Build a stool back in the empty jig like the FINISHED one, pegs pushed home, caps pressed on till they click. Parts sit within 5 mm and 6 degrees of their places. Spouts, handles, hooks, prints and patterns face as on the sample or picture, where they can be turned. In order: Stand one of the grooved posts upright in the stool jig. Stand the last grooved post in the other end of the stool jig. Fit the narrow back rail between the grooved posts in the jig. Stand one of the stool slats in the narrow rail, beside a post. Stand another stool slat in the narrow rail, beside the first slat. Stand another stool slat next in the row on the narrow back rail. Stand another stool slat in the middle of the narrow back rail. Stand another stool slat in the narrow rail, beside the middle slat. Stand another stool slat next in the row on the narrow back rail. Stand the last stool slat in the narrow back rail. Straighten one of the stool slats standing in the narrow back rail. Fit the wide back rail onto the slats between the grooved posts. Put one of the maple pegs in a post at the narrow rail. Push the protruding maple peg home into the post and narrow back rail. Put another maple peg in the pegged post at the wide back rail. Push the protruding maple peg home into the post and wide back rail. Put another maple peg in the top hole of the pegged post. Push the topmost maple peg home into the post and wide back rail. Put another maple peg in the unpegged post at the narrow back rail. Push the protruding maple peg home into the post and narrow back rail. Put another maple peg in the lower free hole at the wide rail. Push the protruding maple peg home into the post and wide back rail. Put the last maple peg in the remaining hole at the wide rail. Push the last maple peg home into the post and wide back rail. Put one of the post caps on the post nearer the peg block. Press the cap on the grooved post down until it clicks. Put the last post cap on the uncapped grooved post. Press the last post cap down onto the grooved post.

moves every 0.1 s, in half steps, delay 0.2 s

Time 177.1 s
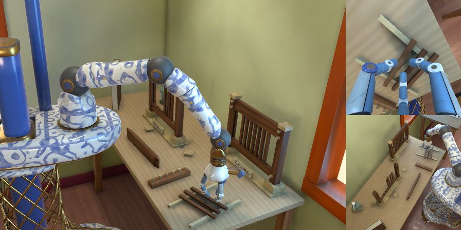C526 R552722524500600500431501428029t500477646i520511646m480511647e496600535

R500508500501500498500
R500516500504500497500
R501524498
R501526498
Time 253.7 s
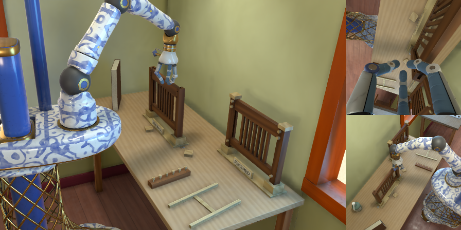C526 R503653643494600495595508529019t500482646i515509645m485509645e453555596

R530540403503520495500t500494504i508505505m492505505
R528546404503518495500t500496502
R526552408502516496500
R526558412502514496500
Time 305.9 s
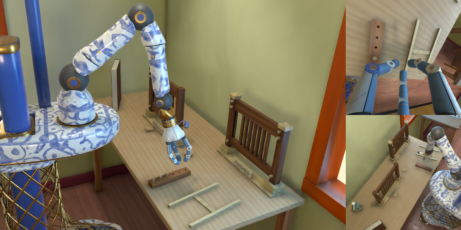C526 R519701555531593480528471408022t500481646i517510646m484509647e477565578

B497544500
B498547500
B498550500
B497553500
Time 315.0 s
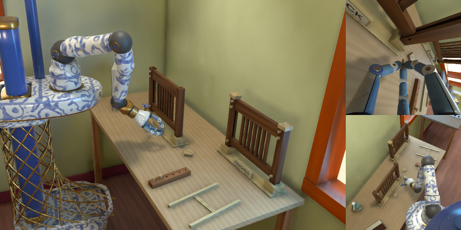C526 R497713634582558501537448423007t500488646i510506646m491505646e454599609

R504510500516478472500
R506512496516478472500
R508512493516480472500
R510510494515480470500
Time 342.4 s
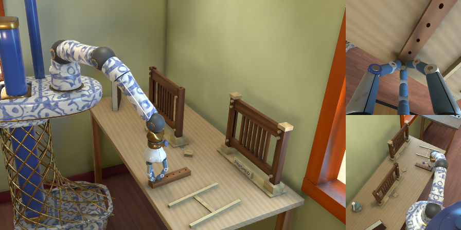C526 R493723554500600499554499416013t500486646i513508646m488507647e440609588

Rt500503499i496498498m504498498
Rt500508495i488493493m512493493
Rt500514491i481489487m519489486
Rt500516490i479488485m521488484
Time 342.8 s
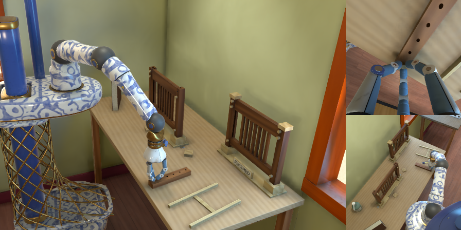C526 R493723554500600499554499416009t500488647i512507647m490506647e439609588

Ri480488486m520488485
Rm520489486
hold
hold
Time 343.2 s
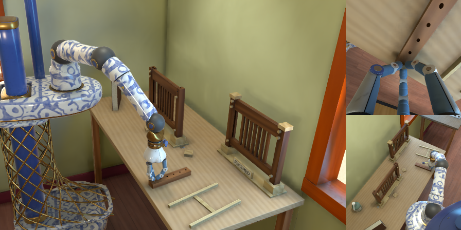C526 R493723554500600499554499416006t500489646i511506646m491505646e440609588

R500484500
R501468503498500499500
R503458517496500494500
R506456537493500487500
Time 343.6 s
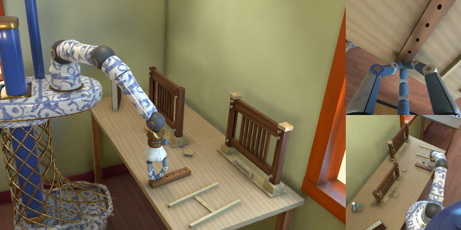C526 R493721554501600499554499416006t500489646i511506646m491505646e439608588

R512462562486500479500
R516470584482498473500
R515472595485498468500
R512470597488498465500
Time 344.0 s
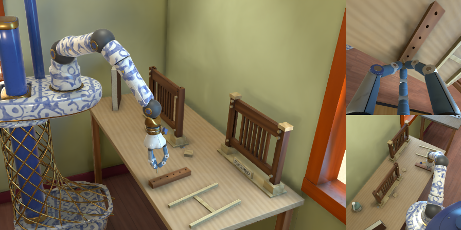C526 R495713564513599490553485417006t500489646i511506646m491505646e439593593

R506464597494496463500
R502460595498494463500
R497456590503494463500e499456560
R496454589504492464500e494464544
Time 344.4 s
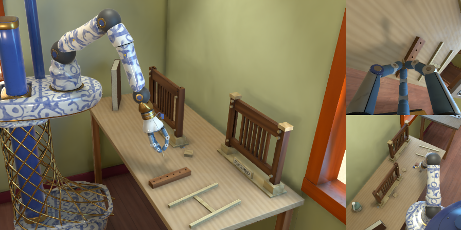C526 R499705585539591483549465420006t500489646i511506646m491505646e443577610

R495454587507490463500
R493454581509490464500
R493454577512490463500
R495454573513490464500
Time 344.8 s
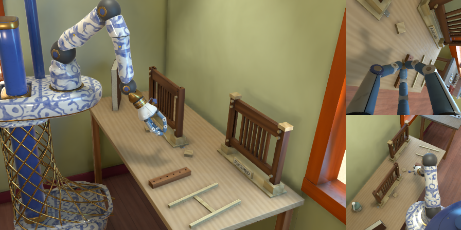C526 R498695604563577489542455421006t500489646i511506646m491505646e441568620

R498454566515488465500
R499458560517488466500
R499460551521486468500
R501462543521486470500
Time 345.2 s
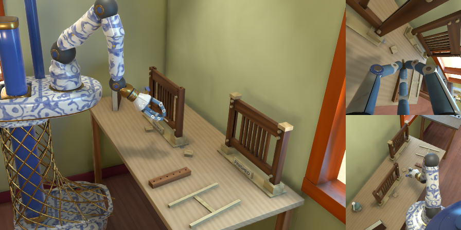C526 R498684620581559501536452420006t500489646i511506646m491505646e439566620

R505466536523484471500
R506468528525484472500e504532462
R507470521525482472500
R508472515526482475500
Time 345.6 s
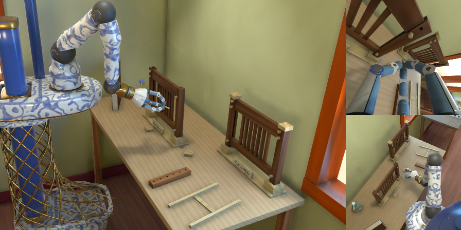C526 R498675630591539517534458416006t500489646i511506646m491505646e438569613

R510474512528482476500
R512476513525484477500
R513478515522486478500
R513480513519488480500
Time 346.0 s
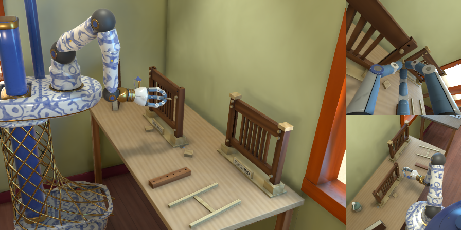C526 R500668634592516534538468413006t500489646i511506646m491505646e438576605

R516486512513492487500
R517492511508496493500
R513498506
hold
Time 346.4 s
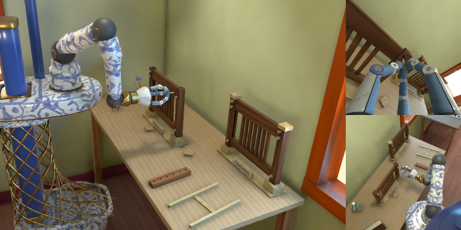C526 R503664637591501542541473413006t500489646i511506646m491505646e439583600

R500500500
R500500500498500499500
R500500500
Ri480488486m520490487
hold
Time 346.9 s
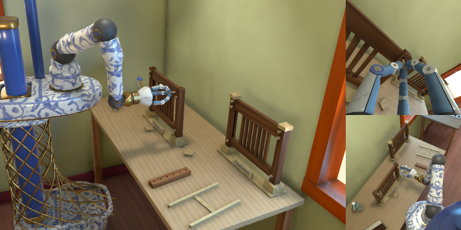C526 R504664638590500543541473413006t500489646i511506646m491505646e440584600

hold
R502500501502500496500
R505500503503500495500
R507500504503500495500
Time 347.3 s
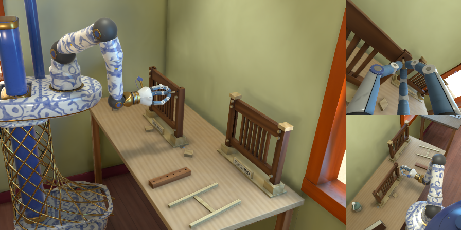C526 R504664638590500543541473413006t500489646i511506646m491505646e440584600

R504502504502500496500
R504502502502500496500
hold
hold
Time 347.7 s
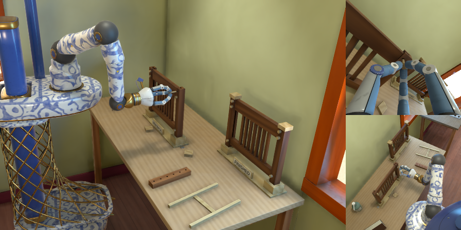C526 R505664638590496543540473412006t500489646i511506646m491505646e441587599

hold
hold
R500500500499502502500
R504500502
R506498505499500502500
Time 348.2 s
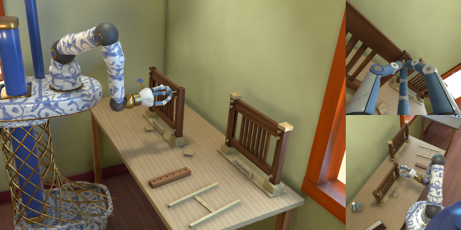C526 R506664638590495543540473412006t500489646i511506646m491505646e442587599

R511498505
R513500506499500502500
R513500506
R513498506498500504500
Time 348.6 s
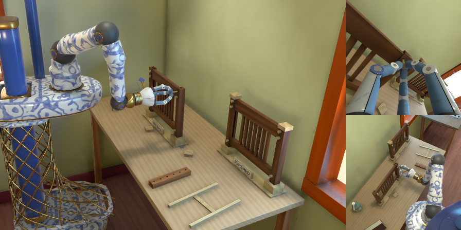C526 R507664639591496542540473412006t500489646i511506646m491505646e442587600

R513498506
hold
R505500503
hold
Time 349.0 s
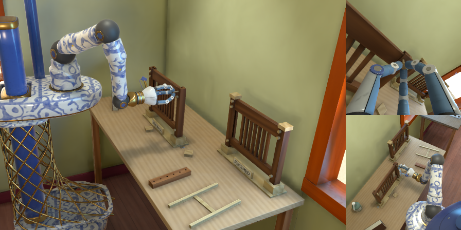C526 R509664640591498542540473412006t500489646i511506646m491506646e442585602

hold
hold
R500498500t500507496i489494494m511495494
Rt500501500i499500500m501500500
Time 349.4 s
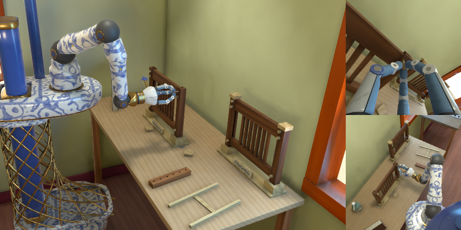C526 R510664640591498542540473412006t500489646i511506646m491506646e442585602

R500500500t500499500i501500500m499500500
R498500499t500499500i501501500m499501500
R489500495499500502500t500498499i501501499m499501499
R480500490497498505500i501501499m498501499
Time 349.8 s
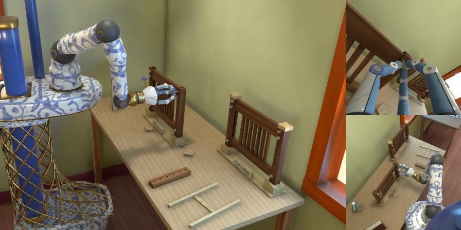C526 R510664640591498542540473412010t500488646i512507647m490506647e442585602

R478498487497498505500t500498499
R479498488497498505500t500499500i501500500m498501500
R487500494t500498501i501500501m498501501
Rm498501501
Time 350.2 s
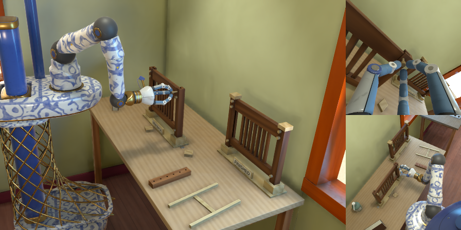C526 R506664638590502543542473413013t500486645i513508646m488507646e440583601

hold
Rt500501500i498499500m502499500
Rt500504500i496498500m504497500
hold
Rt500504500i496498500m504497500
Rt500504500i496497500m504497500
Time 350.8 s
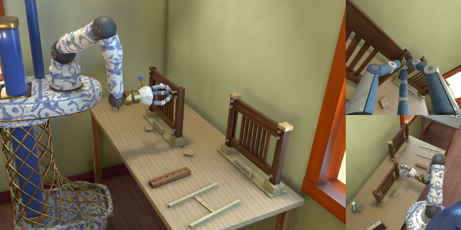C526 R505664638590503543542473414013t500485646i513507647m488507647e439582601

Rt500504500i496497500m504498500
Rt500504501i496497500m505498500
Rt500504501i495497500m504498500
R502498501t500505500
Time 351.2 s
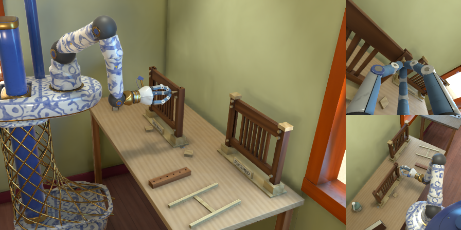C526 R505664638590503543542473414003t500490646i509505647m492504647e439582601

R507498504t500505497i493496496m507496496
R514500507t500506497i492496496m508495496
R518500509i493496496
R518500509
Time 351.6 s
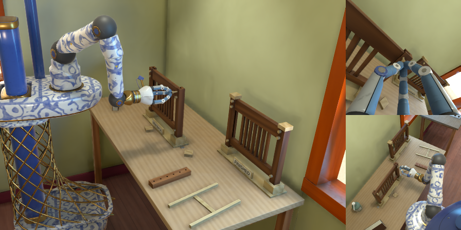C526 R505664638590503543542473414000t500493648i507504648m493504648e440582601

R518500509i493496496
R520500510t500518489i477487483m523487483
R521500511t500530478i464479465m536479464
R521500511t500536470i458476452m542476451
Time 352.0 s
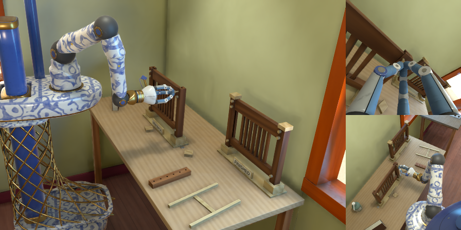C526 R509664640590503543542473413000t500493647i507504648m494504648e441582603

R516500508
R513500506
R514500507
R518500509
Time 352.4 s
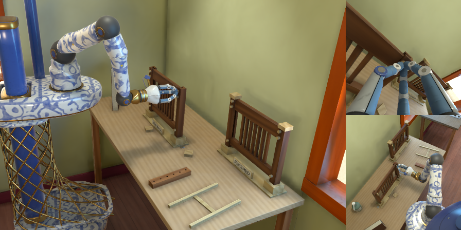C526 R512664641590503543542473413000t500494647i506503647m495504648e442582604

R521500511
R523502512
R522502513
hold
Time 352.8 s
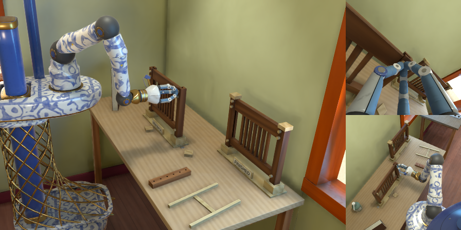C526 R512664641590503543542474413000t500494647i506504647m495504648e442582604

R523500512
hold
R521500511
R510500507
R494500499
R475502488500502504500
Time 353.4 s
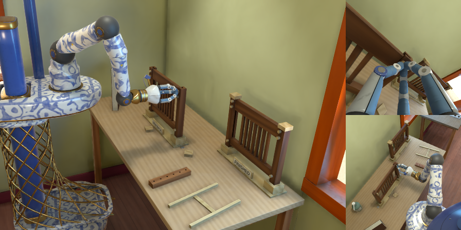C526 R512664641590503543542474413000t500494647i506504647m495504648e442582604

R455504478500504509500t500533473i460477454m540476453
R454510480499510520500t500520484i471483471m528482470
R466518483501514530500t500491497i500499493m500499493
R479524485502516532500t500476500i523513499m476513499
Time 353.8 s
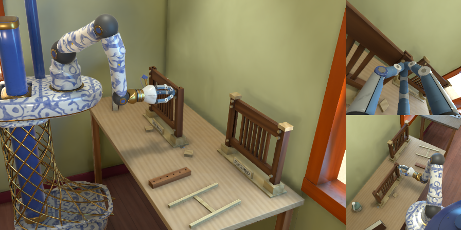C526 R509664640590505542542474413000t500496645i505504647m496504647e440580603

R488526483501516534500t500471502i526515501m474515501
R497532483500516536500t500476503m476514503
R503536481501516534500
R510542476501516534500
